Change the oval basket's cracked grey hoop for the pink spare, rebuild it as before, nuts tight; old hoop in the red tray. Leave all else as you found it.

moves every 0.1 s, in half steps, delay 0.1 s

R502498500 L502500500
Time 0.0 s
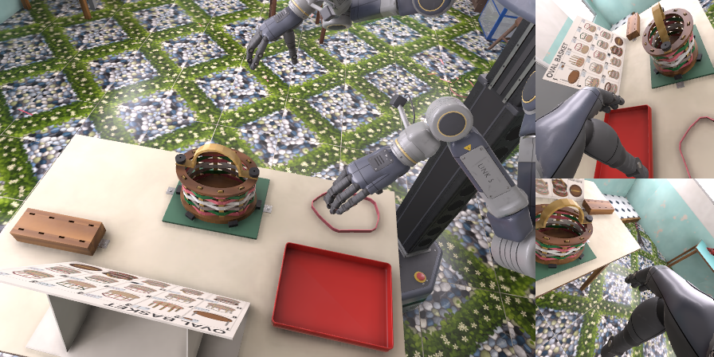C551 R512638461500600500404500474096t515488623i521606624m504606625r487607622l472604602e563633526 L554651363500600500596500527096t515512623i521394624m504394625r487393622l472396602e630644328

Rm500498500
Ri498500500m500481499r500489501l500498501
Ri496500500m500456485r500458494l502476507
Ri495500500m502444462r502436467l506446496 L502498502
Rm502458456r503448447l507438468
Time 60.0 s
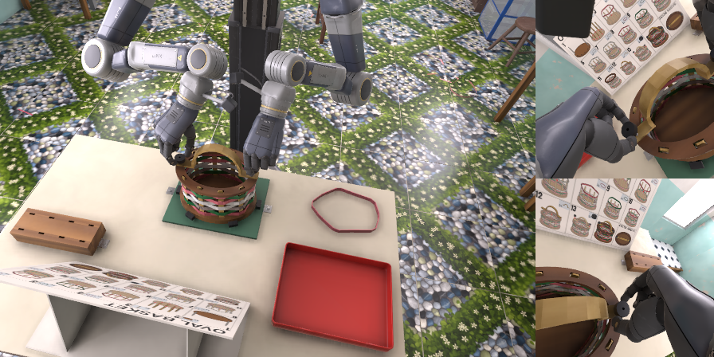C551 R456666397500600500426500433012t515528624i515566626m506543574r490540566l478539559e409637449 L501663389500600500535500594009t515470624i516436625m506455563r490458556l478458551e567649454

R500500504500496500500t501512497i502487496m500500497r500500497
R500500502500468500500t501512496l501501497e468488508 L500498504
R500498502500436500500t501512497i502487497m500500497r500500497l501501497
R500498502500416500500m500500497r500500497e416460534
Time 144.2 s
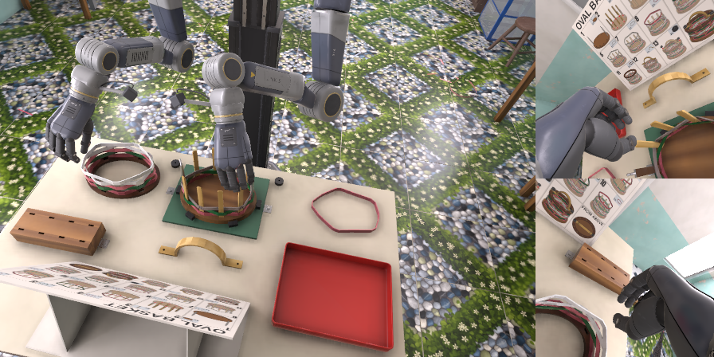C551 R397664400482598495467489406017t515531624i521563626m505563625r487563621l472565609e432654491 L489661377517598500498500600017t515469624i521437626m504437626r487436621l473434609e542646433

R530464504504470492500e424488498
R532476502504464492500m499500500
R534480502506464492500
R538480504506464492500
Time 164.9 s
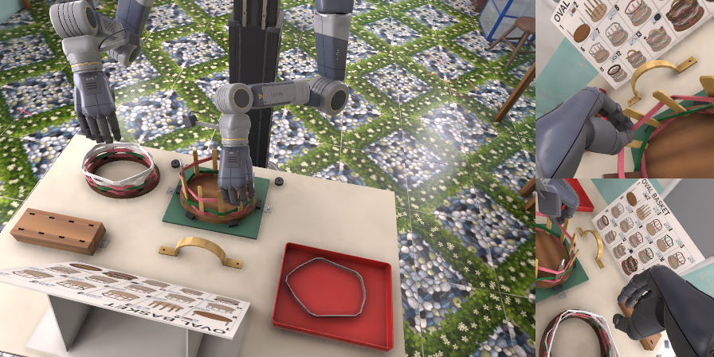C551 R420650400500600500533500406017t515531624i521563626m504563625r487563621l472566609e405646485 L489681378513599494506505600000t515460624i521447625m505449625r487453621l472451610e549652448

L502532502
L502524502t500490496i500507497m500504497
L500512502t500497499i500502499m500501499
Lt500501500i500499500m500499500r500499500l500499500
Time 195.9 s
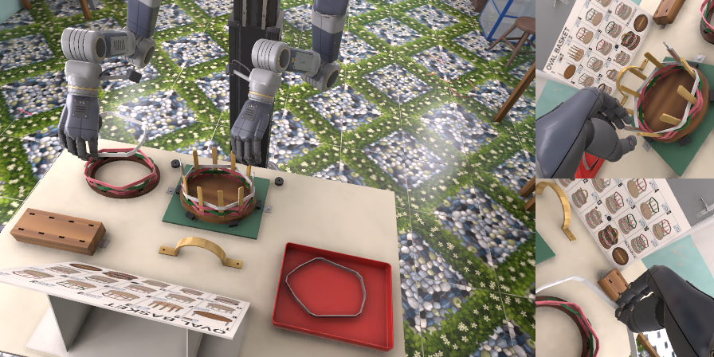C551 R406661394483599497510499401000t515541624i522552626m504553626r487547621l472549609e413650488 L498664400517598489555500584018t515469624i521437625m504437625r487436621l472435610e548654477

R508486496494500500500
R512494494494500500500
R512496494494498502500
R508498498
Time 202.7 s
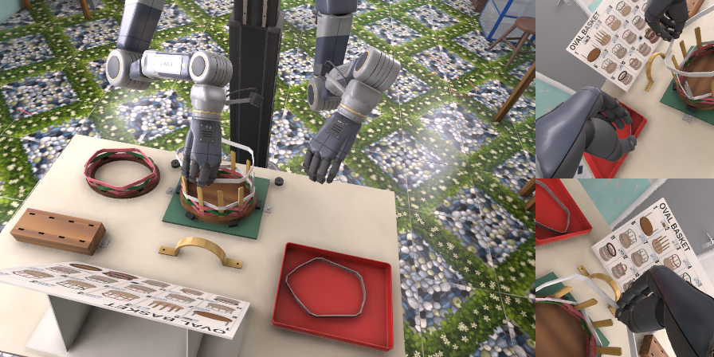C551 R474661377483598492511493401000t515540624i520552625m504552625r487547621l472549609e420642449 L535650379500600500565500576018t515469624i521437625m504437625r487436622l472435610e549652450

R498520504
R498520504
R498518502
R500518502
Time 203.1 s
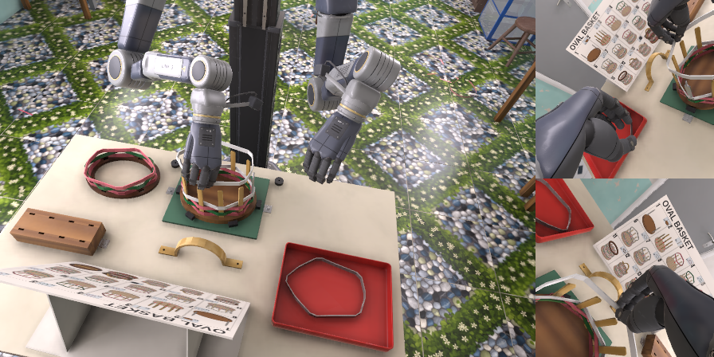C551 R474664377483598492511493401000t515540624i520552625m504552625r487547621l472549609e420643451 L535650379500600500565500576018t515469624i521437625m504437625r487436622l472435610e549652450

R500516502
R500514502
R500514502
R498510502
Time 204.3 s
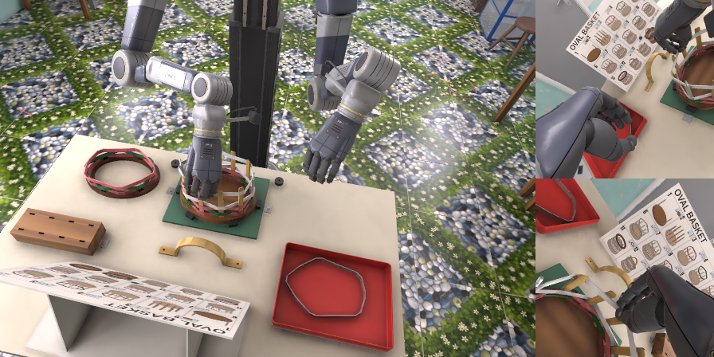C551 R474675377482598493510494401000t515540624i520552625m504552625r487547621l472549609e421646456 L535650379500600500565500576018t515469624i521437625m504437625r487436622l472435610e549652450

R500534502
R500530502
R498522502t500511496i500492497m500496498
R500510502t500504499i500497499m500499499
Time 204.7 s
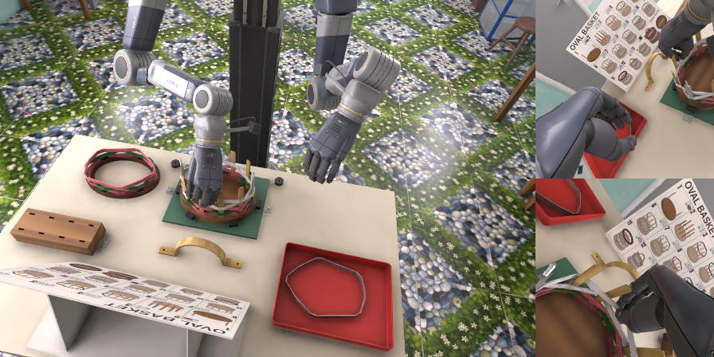C551 R474682377483598492511494401000t515540624i520552625m504552626r487547621l472549609e421647458 L535650379500600500565500576018t515469624i521437625m504437625r487436622l472435610e549652450

Rt500499500i500501500m500501500r500501500l500501500
R500500502t500498500i500502500m500502500r500503500l500503500
Rt500497500i500503500m500503500r500504500l500504500
Rt500496500i500504500m500504500r500505500l500504500
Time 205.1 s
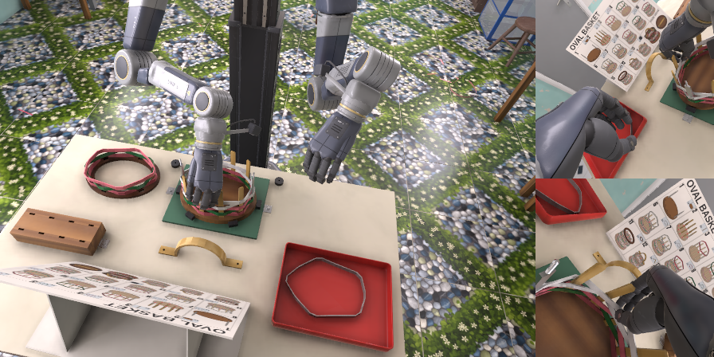C551 R474682377482598492511494401002t515538624i520555626m503554626r487550621l473552609e421647458 L535650379500600500565500576018t515469624i521437625m504437625r487436622l472435610e549652450

Rt500497500m500504500r500504500l500504500
Rt500499500i500503500r500508500l499508500
R498496502t501498500i500504500m500504500r500509500l500506500
R498486502t501496500i500505500m501505500r500510500l500509500
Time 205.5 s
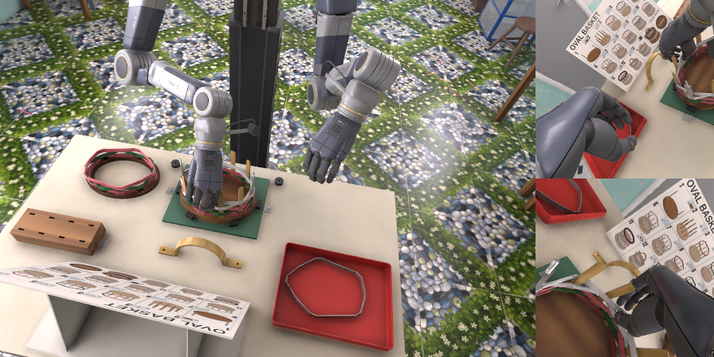C551 R474682377483598492511494401009t515535624i520559626m503559626r487558621l472559609e421647458 L535650379500600500565500576018t515469624i521437625m504437625r487436622l472435610e549652450

R500472502i501504500l500507500
R500456502t500497500l500505500
R500442502
R500436502
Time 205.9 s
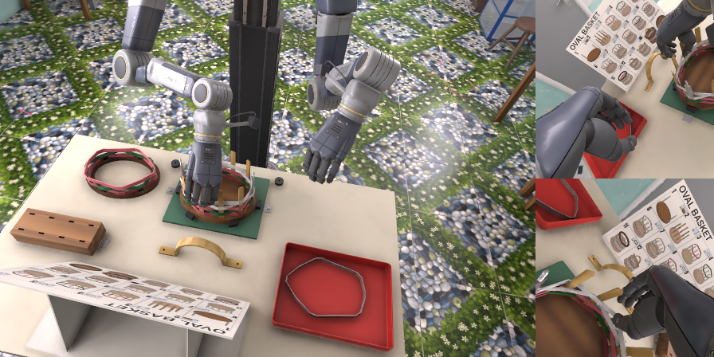C551 R474674377483598492511494401017t515531624i521563626m504563626r487564621l472565609e421645455 L535650379500600500565500576018t515469624i521437625m504437625r487436622l472435610e549652450

R500438502e494482466
R498450504e492484472
R496466504
R490478504
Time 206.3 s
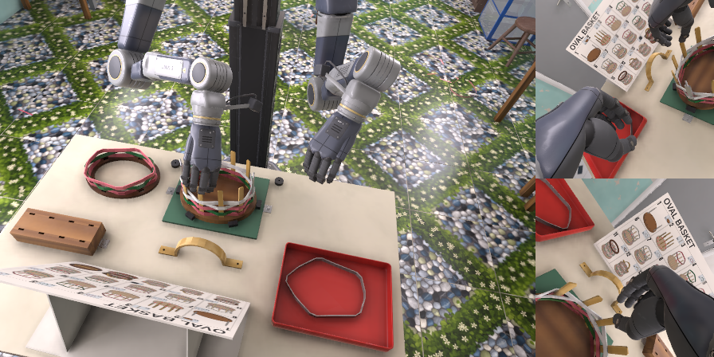C551 R473663377483598492511494401017t515531624i521563626m504563626r487564621l472565609e420642450 L535650379500600500565500576018t515469624i521437625m504437625r487436622l472435610e549652450

R484484506
R480490506500502500500
R474496508500506500500
R454498514502510500500
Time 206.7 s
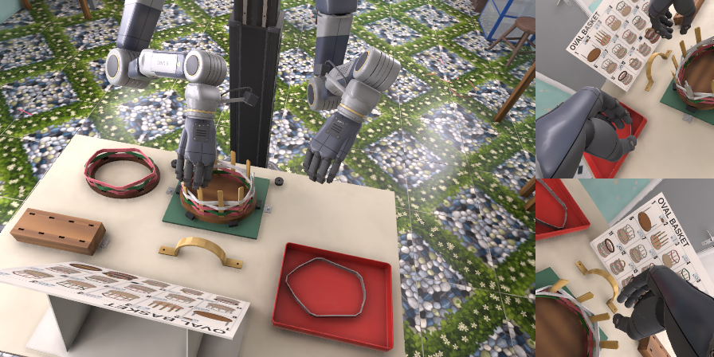C551 R469661378482598493509494401017t515531624i521563626m504563626r487564621l472565609e418643452 L535650379500600500565500576018t515469624i521437625m504437625r487436622l472435610e549652450

R432500522502512500500
R412500526502514500500e480520562
R400500530502514500500e484518568
R394498530502516500500e492518570
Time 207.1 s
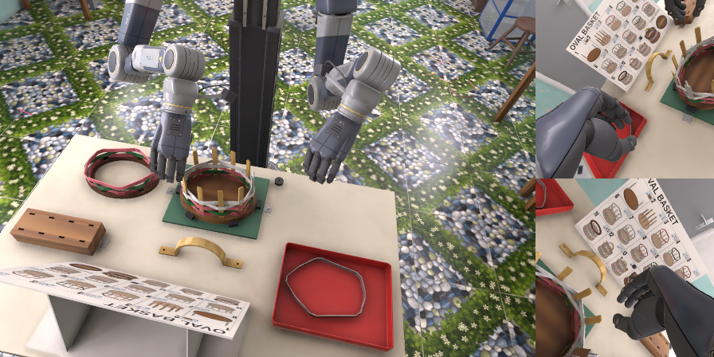C551 R451661383482598496499496400017t515531624i521563626m504563626r487564621l472565609e415647465 L535650379500600500565500576018t515469624i521437625m504437625r487436622l472435610e549652450

R394498530502516500500e502518566
R394498530502516500500e508514560 L500500502
R396500530504516500500
R396500530504516500500
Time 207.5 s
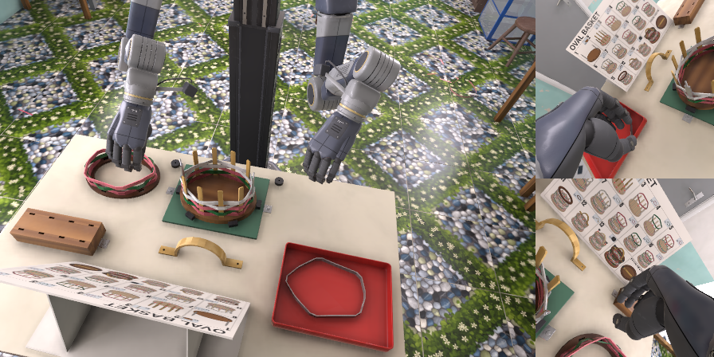C551 R428661390483599500487498401017t515531624i521563626m504563626r487564621l472565609e417651479 L535650379500600500565500576018t515469624i521437625m504437625r487436622l472435610e549652450

R396500530502518500500
R398502530502522500500
R404510528504524500500e498500518
R416528524504518500500
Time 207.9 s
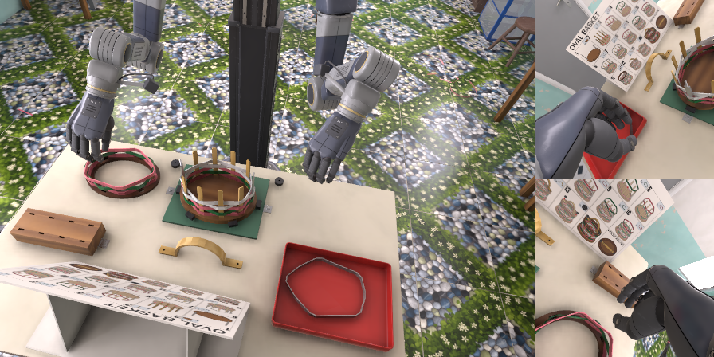C551 R406662396484599505471500404017t515531624i521563626m504563626r487564621l472565609e419652485 L535650379500600500565500576018t515469624i521437625m504437625r487436622l472435610e549652450

R430542520
R456542514
R478534510
R490532506
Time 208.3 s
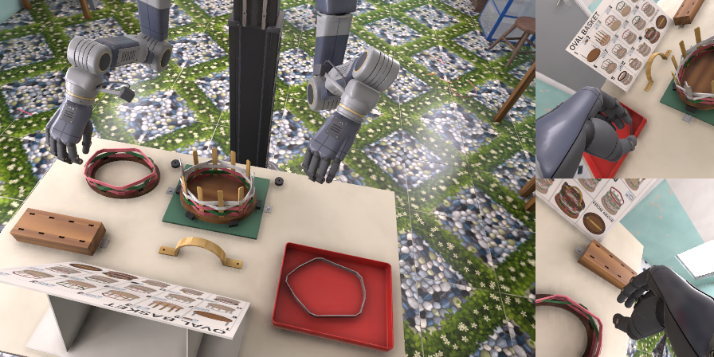C551 R395670399484599506468501405017t515531624i521563626m504563626r487564621l472565609e426653489 L535650379500600500565500576018t515469624i521437625m504437625r487436622l472435610e549652450

R494538504
R498550502
R500556502
R500536502
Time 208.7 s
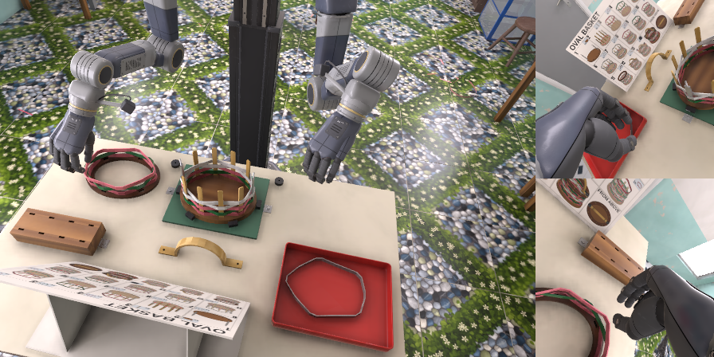C551 R395681399484599506468501405017t515531624i521563626m504563626r487564621l472565609e436654490 L535650379500600500565500576018t515469624i521437625m504437625r487436622l472435610e549652450

R500512502
hold
hold
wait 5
R502516502
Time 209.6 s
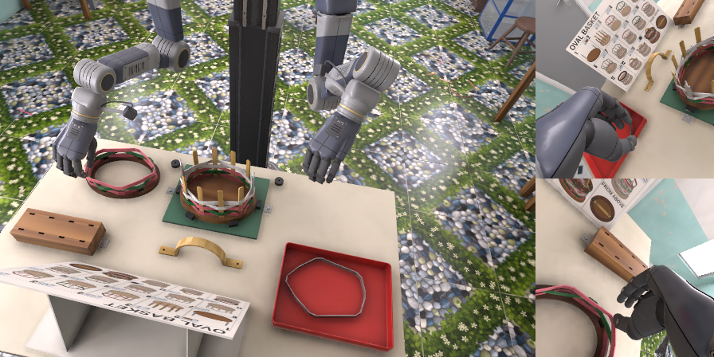C551 R394683399484599506468501405017t515531624i521563626m504563626r487564621l472565609e437654490 L535650379500600500565500576018t515469624i521437625m504437625r487436622l472435610e549652450

R502534502
R500536502
R500528502
R500524502
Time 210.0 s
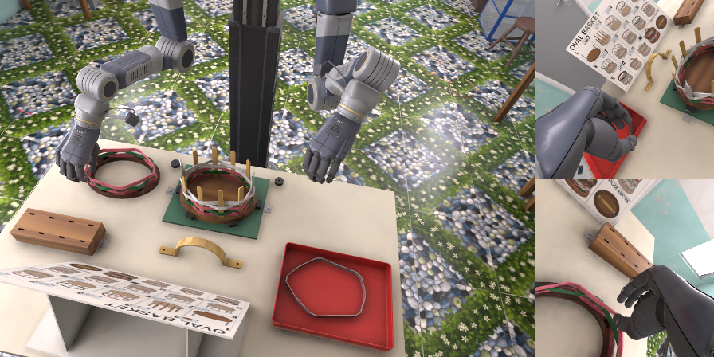C551 R395689399484599506468501405017t515531624i521563626m504563626r487564621l472565609e442654490 L535650379500600500565500576018t515469624i521437625m504437625r487436622l472435610e549652450

R500520502
R500512504
hold
hold
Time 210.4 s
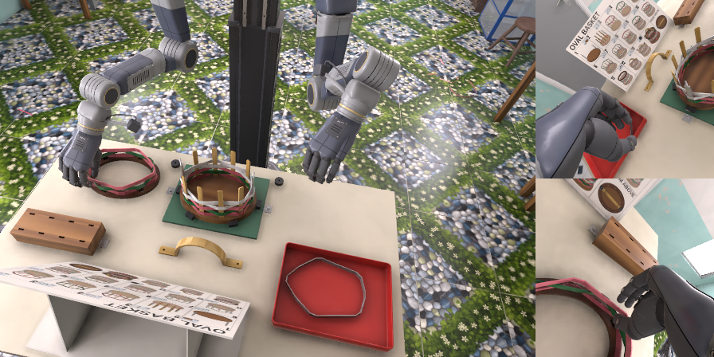C551 R395692399484599506468501405017t515531624i521563626m504563626r487564621l472565609e443654490 L535650379500600500565500576018t515469624i521437625m504437625r487436622l472435610e549652450

Rt500504500i500495500m500495500r500496500l500496500
Rt500505500i500494500l500495500
Ri500494500m500494500r500496500l500495500
Rt500504500i500494499m500494499r500495500l500495500
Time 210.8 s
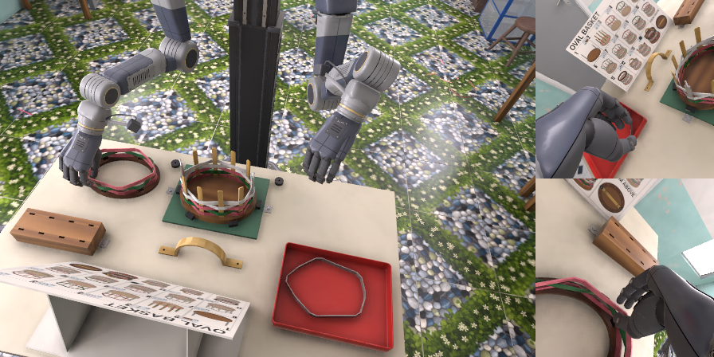C551 R395692399484599506468501405009t515535624i521558626m504559626r487561621l472562609e444654490 L535650379500600500565500576018t515469624i521437625m504437625r487436622l472435610e549652450

Rt500504500i500494499m500494499l500495500
Rt500504500i500494500m500495500r500495500l500494500
Rt500504500m500496500r500495500l501495500
Rt500503499i499499499m499500500r500492500l501494500
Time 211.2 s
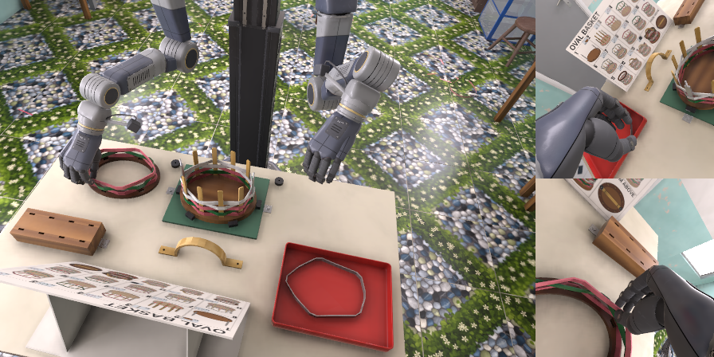C551 R395692399484599506468501405000t515538625i522553626m504553625r487555621l472555609e443654490 L535650379500600500565500576018t515469624i521437625m504437625r487436622l472435610e549652450

Rt501509496i499496497m500499498
Rt502516494i499494496m500498498
R500496502t502517494i500493496m501497498
R500476502i499491496m500495498
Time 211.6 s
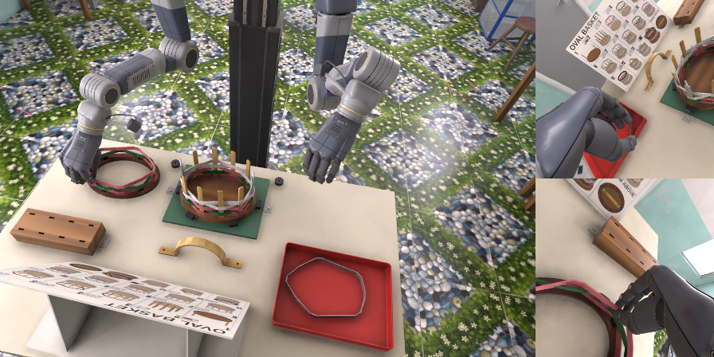C551 R395692400484599506468501405000t515540624i521553625m504553625r487549621l473550609e443654490 L535650379500600500565500576018t515469624i521437625m504437625r487436622l472435610e549652450

R500450500t501513495
R502422500i499489496
R502404502e422496500
R512396500e404490494
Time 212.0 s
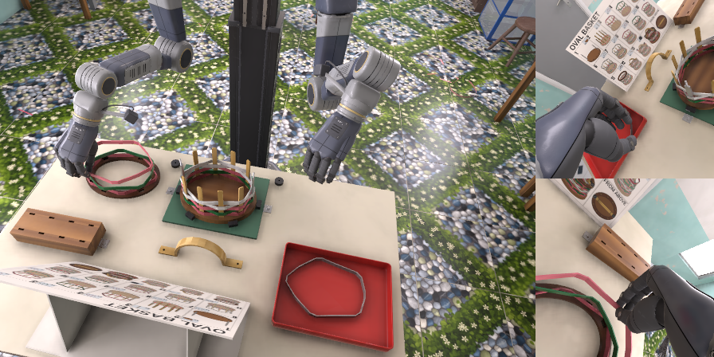C551 R395680399484599506468500405000t515541624i521553625m504553625r487548621l473550609e433654490 L535650379500600500565500576018t515469624i521437625m504437625r487436622l472435610e549652450

R524400496500500500500e402484482
R556422488498500500500e430484472
R582448482e458488466
R600476480498500502500e480494464
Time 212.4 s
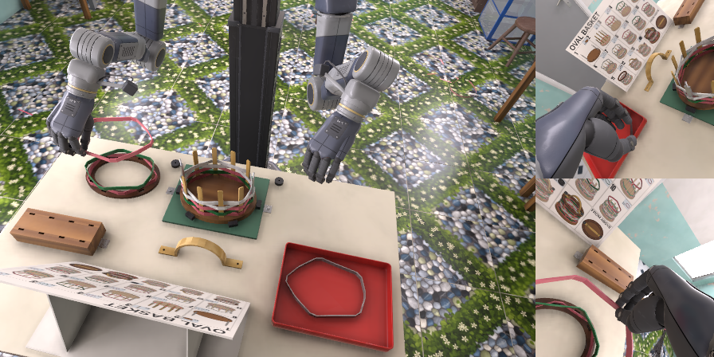C551 R403661397484599505468499405000t515541624i521553625m504553625r487548621l473550609e418651485 L535650379500600500565500576018t515469624i521437625m504437625r487436622l472435610e549652450

R606494478496500502500e490496462
R608500476
R606502476498500500500
R606504478498500500500
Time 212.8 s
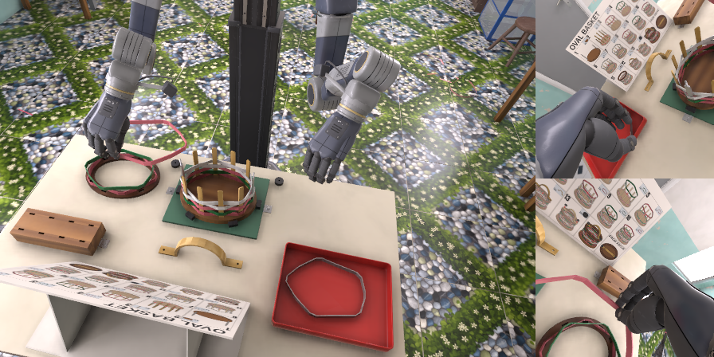C551 R426659392482598503468497405000t515541624i521553625m504553625r487548621l473550609e416650474 L535650379500600500565500576018t515469624i521437625m504437625r487436622l472435610e549652450

R606502478496500500500
R608502476496500502500e506478418
R606502478e516474414
R594500480498500500500e526476426
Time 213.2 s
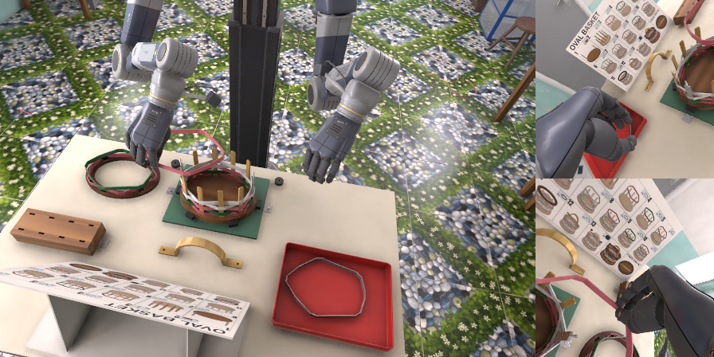C551 R449660386481598501468495405000t515541624i521553625m504553625r487548621l473550609e418645457 L535650379500600500565500576018t515469624i521437625m504437625r487436622l472435610e549652450

R578500484e530480442
R546500492498500500500
hold
hold
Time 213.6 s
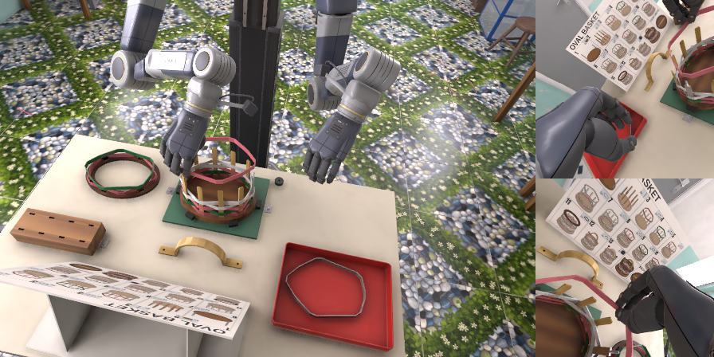C551 R463660383480598500468494406000t515541624i521553625m504553625r487548621l473550609e422643450 L535650379500600500565500576018t515469624i521437625m504437625r487436622l472435610e549652450

hold
hold
hold
R500500502
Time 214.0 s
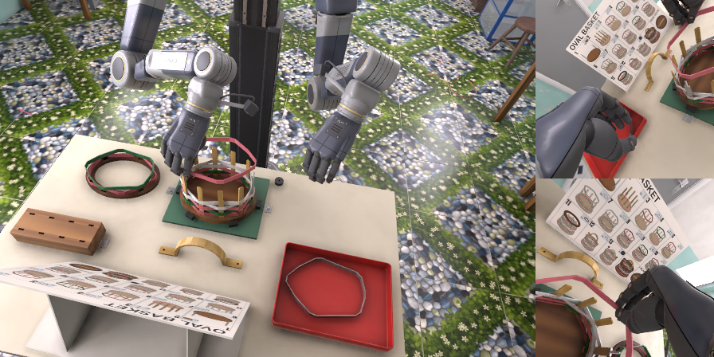C551 R462660383480598500468493406000t515541624i521553625m504553625r487548621l473550609e422643450 L535650379500600500565500576018t515469624i521437625m504437625r487436622l472435610e549652450

hold
R498500502
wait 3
R502506500502502500500
R502512498502506500500
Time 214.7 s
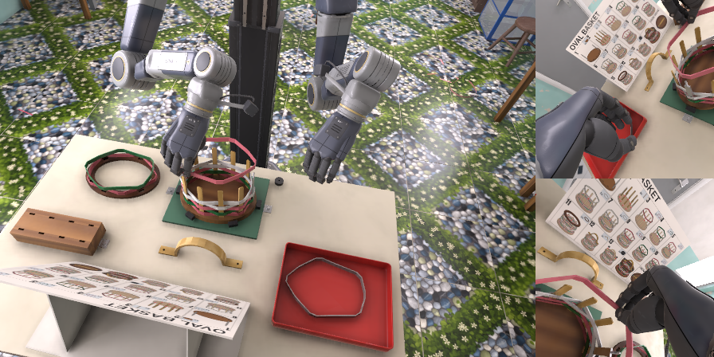C551 R462661383480598500468493406000t515541624i521553625m504553625r487548621l473550609e422643450 L535650379500600500565500576018t515469624i521437625m504437625r487436622l472435610e549652450

R502510500t500513495i499489495m501494497
R500508502
hold
hold
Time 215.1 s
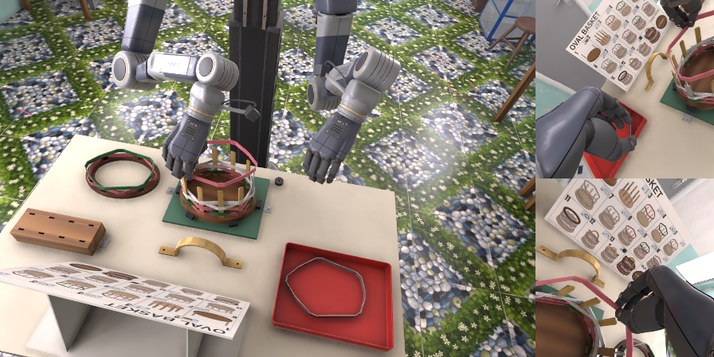C551 R463663382480598501465494406000t515540624i522552625m504553625r487548621l473550609e423643450 L535650379500600500565500576018t515469624i521437625m504437625r487436622l472435610e549652450

hold
hold
R498500500502506504500
R498500498502510506500
hold
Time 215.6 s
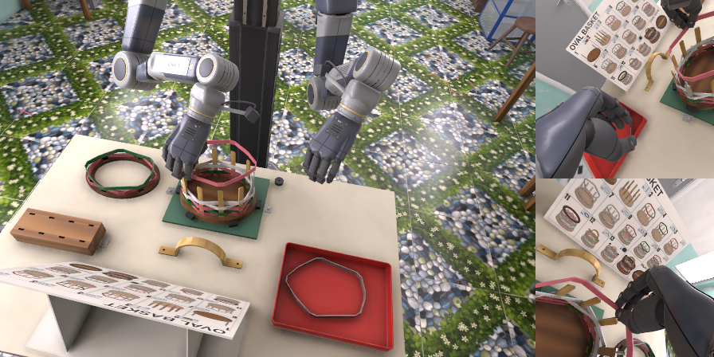C551 R462663382479598503463494407000t515540624i522552625m504553625r487548621l473550609e424642448 L535650379500600500565500576018t515469624i521437625m504437625r487436622l472435610e549652450

hold
hold
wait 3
R502500504
R500506504
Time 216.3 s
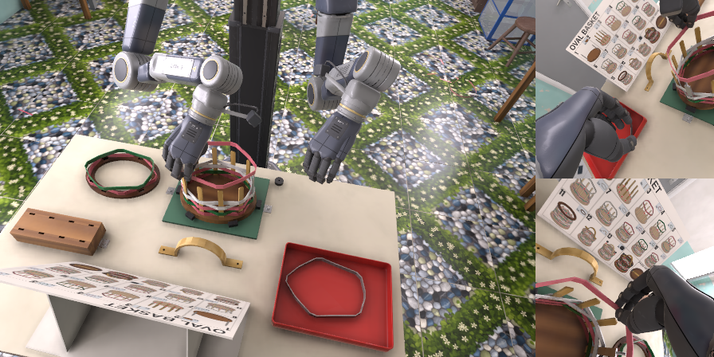C551 R463663382478597503461494408000t515540624i522552625m504553625r487548621l473550609e424642448 L535650379500600500565500576018t515469624i521437625m504437625r487436622l472435610e549652450

R500512504
R498516502t501513495
R500516502
R500516502
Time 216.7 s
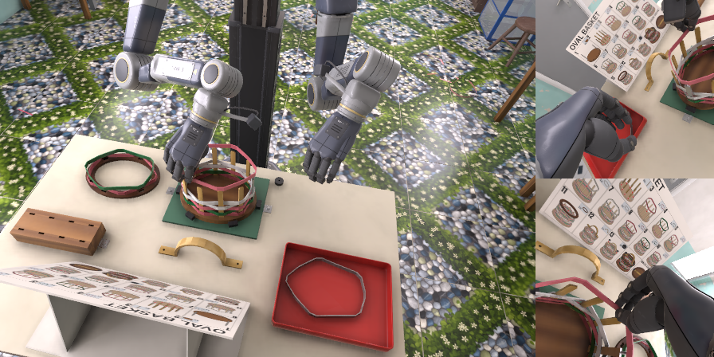C551 R463667382478597503461494408000t515540624i522552625m504553625r487548621l473550609e424643449 L535650379500600500565500576018t515469624i521437625m504437625r487436622l472435610e549652450

R500514502
R498508502
hold
hold
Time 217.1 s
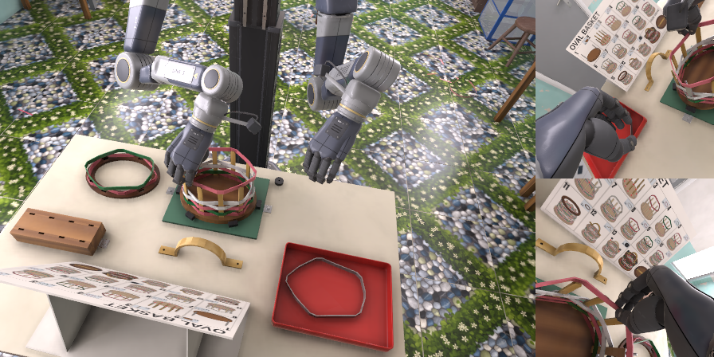C551 R463669382478597503461494408000t515540624i522552625m504553625r487548621l473550609e424644451 L535650379500600500565500576018t515469624i521437625m504437625r487436622l472435610e549652450

hold
hold
R500512502500502500500
R498524504
R498534504
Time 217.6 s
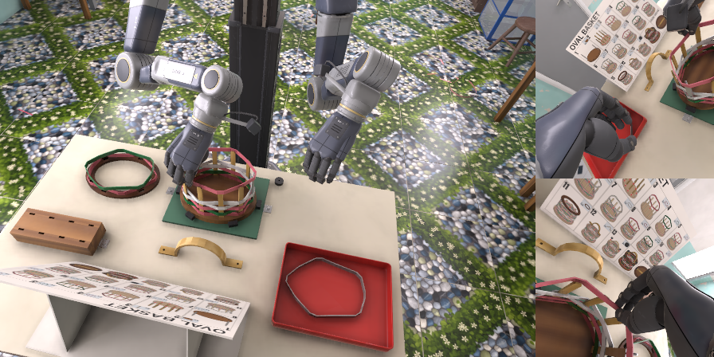C551 R463671382478597504461494408000t515540624i522552625m504553625r487548621l473550609e424645452 L535650379500600500565500576018t515469624i521437625m504437625r487436622l472435610e549652450

R498536502
R500534502
R500526502t501510497i498492497m500496498e498502502
R500514502t500503499i499497499m500499499
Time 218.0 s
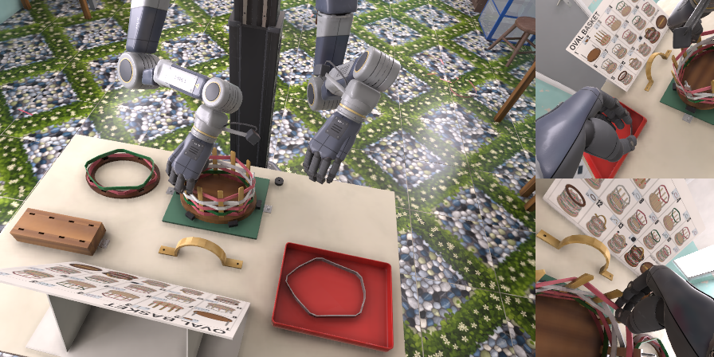C551 R462678383478597503461494408000t515540624i522552625m504553625r487548621l473550609e424646454 L535650379500600500565500576018t515469624i521437625m504437625r487436622l472435610e549652450

Rt500499500i500501500m500501500r500501500l500501500
Rt500498500i501502500m500502500r500503500l500503500
Rt500497500i501503500m500503500r500504500l500504500
Rm500503500
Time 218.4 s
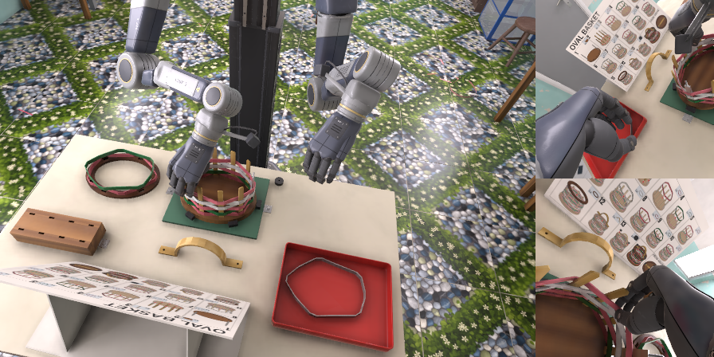C551 R462679382478597503461494408001t515538624i522554625m504554625r487550621l473552609e424646454 L535650379500600500565500576018t515469624i521437625m504437625r487436622l472435610e549652450

Ri500503500m500503500r500503500l500503500
Ri499503500r500507500l500506500
R500498502t500497500i499505500m500504500r500509500l500506500
R500486502t500495500i499506500m500506500r500510500l499510500
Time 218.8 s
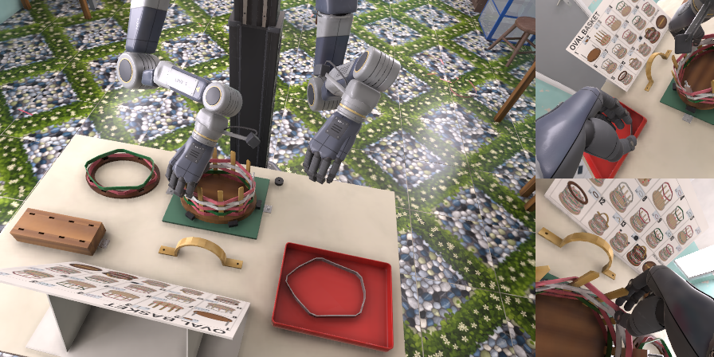C551 R462679382478597503461494408007t515536624i522557625m504558625r487556621l473557609e424646454 L535650379500600500565500576018t515469624i521437625m504437625r487436622l472435610e549652450

R500472502l500507500
R498458502i500503500l500505500
R498448502
R500442502
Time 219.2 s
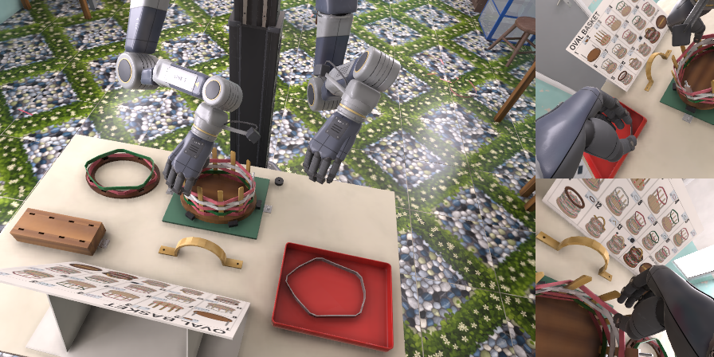C551 R462674382478597503461494408016t515531624i521562625m504563625r487564621l473565609e424645453 L535650379500600500565500576018t515469624i521437625m504437625r487436622l472435610e549652450

R498444502
R494458504502500500500
R488474506
R482486506500496500500
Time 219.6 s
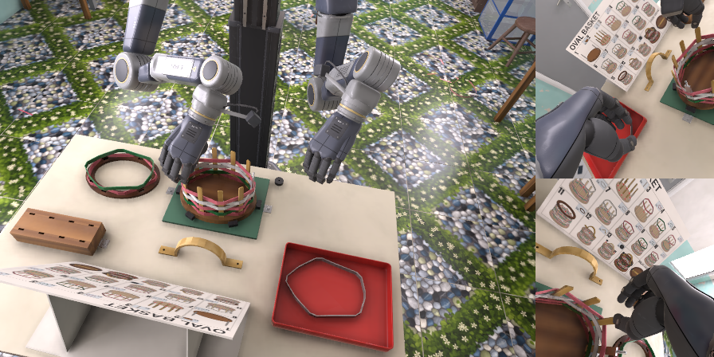C551 R462663383478597504461495408017t515531624i521563625m504563625r487564621l473566609e424643448 L535650379500600500565500576018t515469624i521437625m504437625r487436622l472435610e549652450

R472492508500492498500e476502518
R452496512502486498500
R432500518502482498500
R414500522502478498500
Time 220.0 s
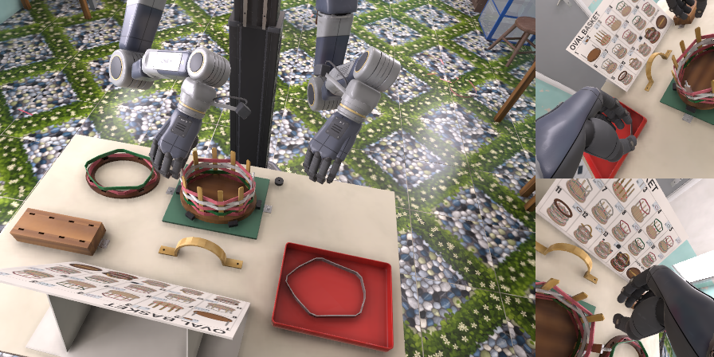C551 R454661384479598503468496405017t515531624i521563625m504563625r487564621l473566609e418645457 L535650379500600500565500576018t515469624i521437625m504437625r487436622l472435610e549652450

R402498524502474498500
R396498526502472498500e484520598
R396498526502472498500
R402500524502470498500
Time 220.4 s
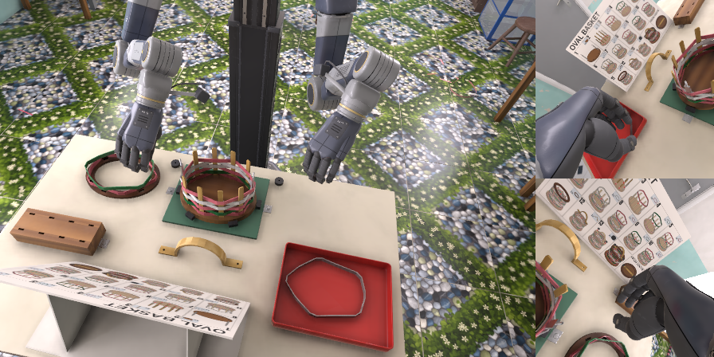C551 R433661389480598500487498401017t515531624i521563625m504563625r487564621l473566609e414650477 L535650379500600500565500576018t515469624i521437625m504437625r487436622l472435610e549652450

R408504522502470498500
R416518520502474498500
R424534520502480498500e504500538
R442550516502488500500
